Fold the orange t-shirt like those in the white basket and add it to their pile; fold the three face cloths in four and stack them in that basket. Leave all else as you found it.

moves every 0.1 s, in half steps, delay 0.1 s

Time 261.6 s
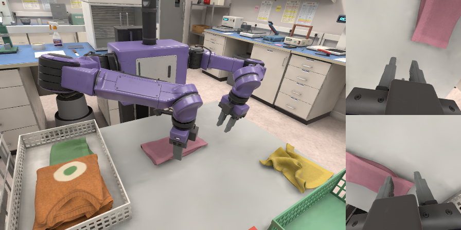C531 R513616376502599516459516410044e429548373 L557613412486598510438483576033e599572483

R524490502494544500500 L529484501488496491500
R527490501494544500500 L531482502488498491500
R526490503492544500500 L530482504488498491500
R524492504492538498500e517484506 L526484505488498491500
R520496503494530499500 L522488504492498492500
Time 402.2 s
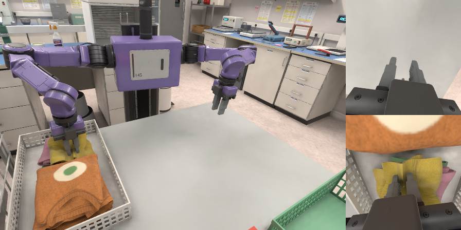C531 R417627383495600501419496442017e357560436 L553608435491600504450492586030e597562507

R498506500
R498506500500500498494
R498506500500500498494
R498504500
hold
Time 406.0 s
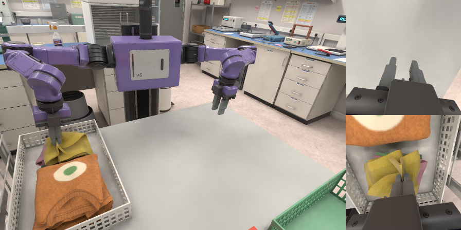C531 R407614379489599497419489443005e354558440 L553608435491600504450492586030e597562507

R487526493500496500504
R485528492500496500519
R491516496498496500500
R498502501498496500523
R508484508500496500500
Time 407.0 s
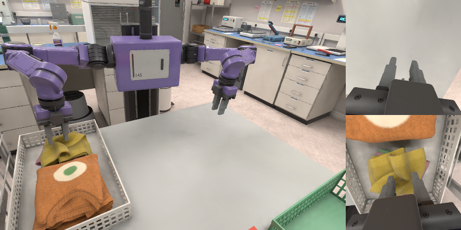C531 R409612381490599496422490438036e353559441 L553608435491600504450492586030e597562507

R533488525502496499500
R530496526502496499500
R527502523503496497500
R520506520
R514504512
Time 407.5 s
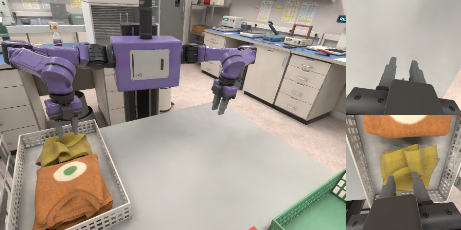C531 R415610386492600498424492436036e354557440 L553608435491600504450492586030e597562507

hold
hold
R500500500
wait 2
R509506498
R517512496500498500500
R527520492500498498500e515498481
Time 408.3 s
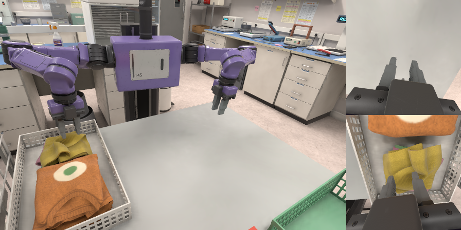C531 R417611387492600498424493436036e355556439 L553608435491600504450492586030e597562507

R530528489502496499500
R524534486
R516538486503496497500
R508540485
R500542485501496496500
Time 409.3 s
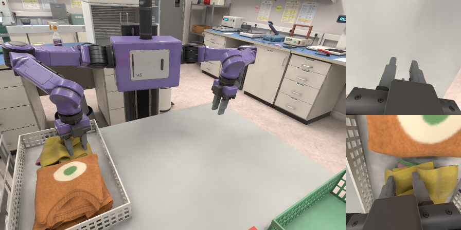C531 R421626382495600500426496433036e359558434 L553608435491600504450492586030e597562507

R498508500
R498504500
hold
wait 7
R500502500500500500496
hold
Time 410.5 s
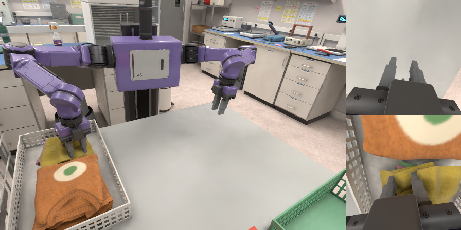C531 R421628382495600500426496433033e359558434 L553608435491600504450492586030e597562507

hold
hold
R500502500500500500495
hold
R500504500500500500496
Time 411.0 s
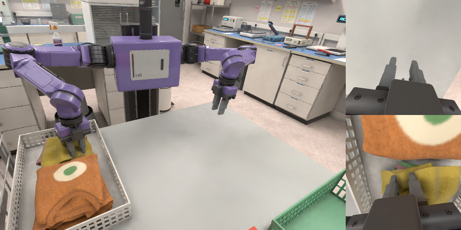C531 R421628382495600500426496433025e359558434 L553608435491600504450492586030e597562507

R500502502
R500502502500500498495
hold
R500502500500500498495
R500502500500500500500
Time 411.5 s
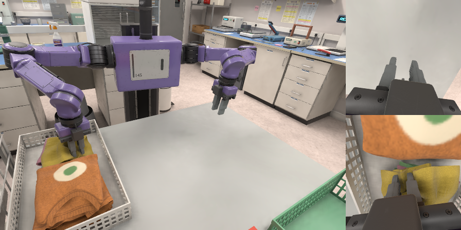C531 R421628382495600500426496433017e359558434 L553608435491600504450492586030e597562507

R500502500500500500493
R500502500500500500493
R500502500500500500495
R500504500500500500495
hold
R498502500
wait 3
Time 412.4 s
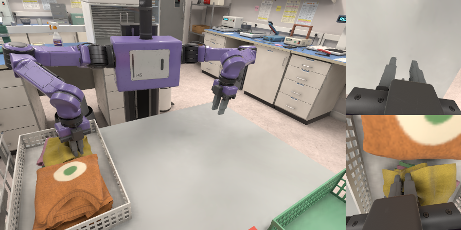C531 R421628382495600500426497433009e359558434 L553608435491600504450492586030e597562507

R498496500
R498490500
R496480499498500501500
R494474499
R493470496495500503500
R489470493495500505500
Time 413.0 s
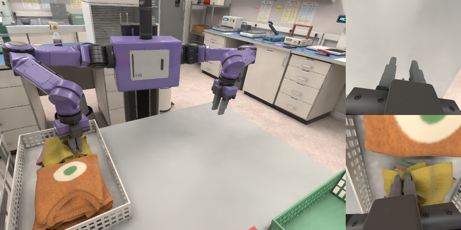C531 R420625382495600499426496433009e359558434 L553608435491600504450492586030e597562507

R486472490494500507500
R481474487494500507500
R477480486494500507500
R475486483494500507500
R473492483494500509500
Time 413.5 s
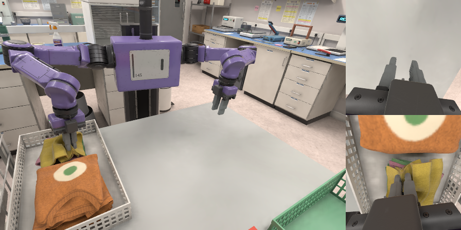C531 R416619380490599495427490433008e358557436 L553608435491600504450492586030e597562507

R474496481494500509500
R476498481
R481498485497500505500
R488498491497500503500
hold
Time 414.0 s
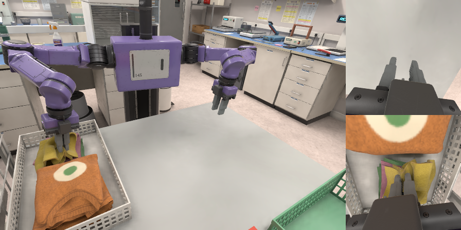C531 R412619376487599493427485433008e357557436 L553608435491600504450492586030e597562507

hold
R500500500
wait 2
R503504503503500497500
R509508504506500493500
R515512508509500488500
R518516511512500485500
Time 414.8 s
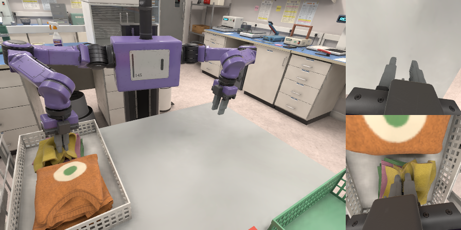C531 R412619376488599493427486433008e357557436 L553608435491600504450492586030e597562507

R521516516515500483500
R522516518517500482500
R523514516517500482500
R525512517517500482500
R525512517514500485500
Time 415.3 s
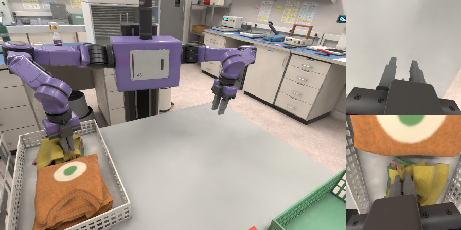C531 R417623380500600505426503433008e358558436 L553608435491600504450492586030e597562507

R523512516511500488500
R519510515508500492500
R514508512506500493500
hold
hold
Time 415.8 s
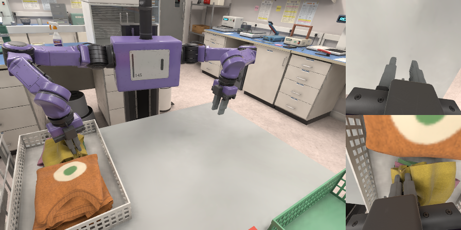C531 R421625382507599511427513433008e358558435 L553608435491600504450492586030e597562507

R502502500
hold
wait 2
R500498502500500498510
R500496502500500498520
R500482502497500503500
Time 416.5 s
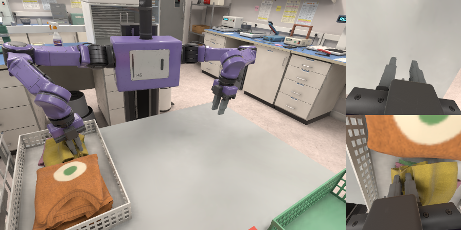C531 R421625383508599512427514433028e358558435 L553608435491600504450492586030e597562507

R500470502492502508500
R501458504488504514500
R500454508486506515500e497496505
R501452513486506513500e496492507
R500454515488506514500e494492509
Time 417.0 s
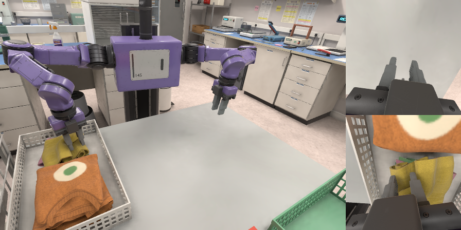C531 R421618384501600505425504434028e357557436 L553608435491600504450492586030e597562507

R502454517489506512500
R502458517489506510500
R504464516492504508500
R503474513494504507500
R502484509
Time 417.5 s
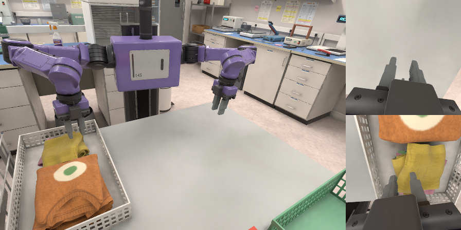C531 R422610387495600498422494437028e357555438 L553608435491600504450492586030e597562507

hold
hold
hold
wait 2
R506500500495502505500
R512500501489504512500
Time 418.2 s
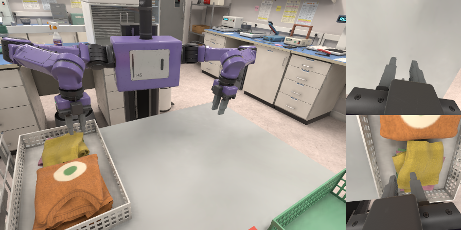C531 R422608388492600496422491438028e357554437 L553608435491600504450492586030e597562507

R520500501482506520500
R527502501478508528503
R529504501478508529500
R527506499476508531500
R522506495476510531500
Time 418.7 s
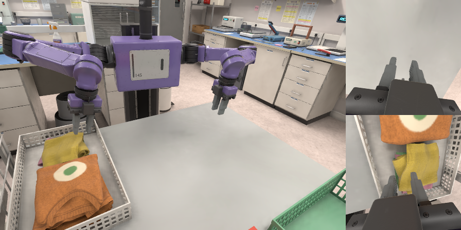C531 R426608388476596484422472444031e363548433 L553608435492600504450492586030e597562507

R518508494477512533500e570458462
R516510494479512534500
R517514492481512534500
R515518489481512534500
R513520489481512532500
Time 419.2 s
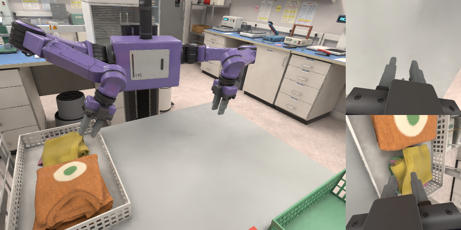C531 R430610387453584473428445457031e378539426 L553608435492600504450492586030e597561507

R509518490483510527500
R506516493487508519500
R503508497493506513500
R500504498
hold
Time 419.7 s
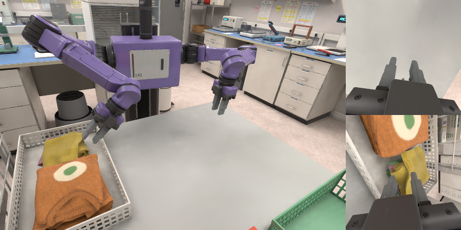C531 R432614385438572469436430468031e395534421 L553608435492600504450492586030e597561507

hold
R500500500
hold
R500502502500502500497
R495506505498504501500e503506497
R490512508497510505500e510506494
R485518509496514507500
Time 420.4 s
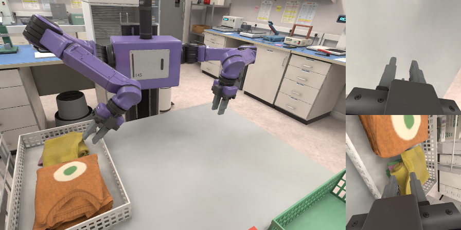C531 R432614385437571469436430469028e395534421 L553608435491600504450492586030e597562507

R483520508498518510496
R482518508498518510500
R480516505496516509500
R477514502497514505500
R475514500499512504500
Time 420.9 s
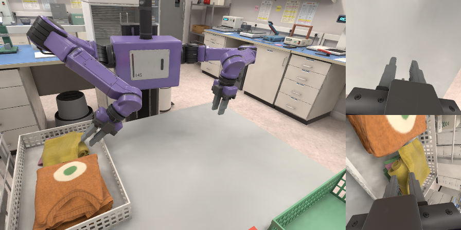C531 R428618387429566476437425479024e400535419 L553608435491600504450492586030e597562507

R474512497500510502500
R472512495500508502500
R472510495500504502500
R474506495
R480504497e481508501
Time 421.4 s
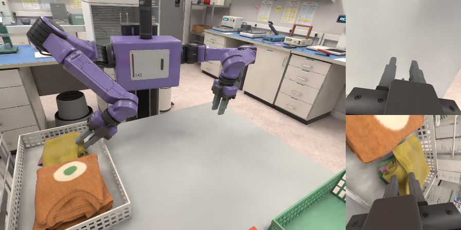C531 R423620386427565480438424483024e399536419 L553608435491600504450492586030e597562507

R486502497
hold
hold
hold
R496500499500500500503
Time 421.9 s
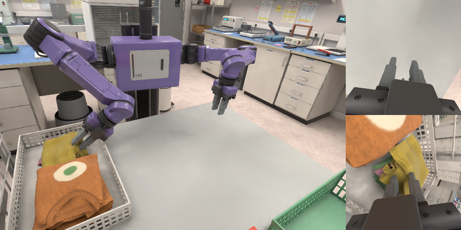C531 R420621385426565479438424483024e396537419 L553608435491600504450492586030e597562507

R494500499500500500505
R488498497
R486498497
R486498497
R490498498
